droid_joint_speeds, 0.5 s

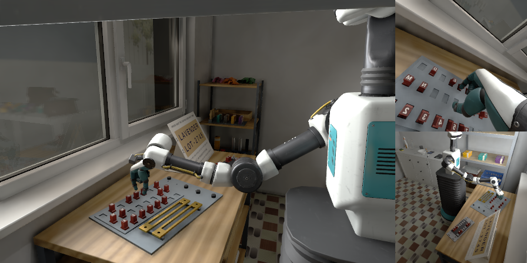R joints 54 -13 53 -27 -70 31, 702 -141 83, 0 0 -100, 93 -36 0, 22, tips 15 21 124, 15 73 126, 7 43 74, -10 41 66, -21 39 59. Torso joints 287. Base. Camera 217 627 544, 30 -92 -25, -95 -32 2

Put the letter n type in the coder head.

[0.01, -0.01, -0.02, -0.01, 0.01, 0.01, 0.77, 0.000, 0.000, 0.000, 0.000, 0.000, 0.000, 0.000, 0.000, 0.000, 0.000, 0.000, 0.000, 0.000, 0.000, 0.000, 0.000, 0.024, 0.041, 0.140]
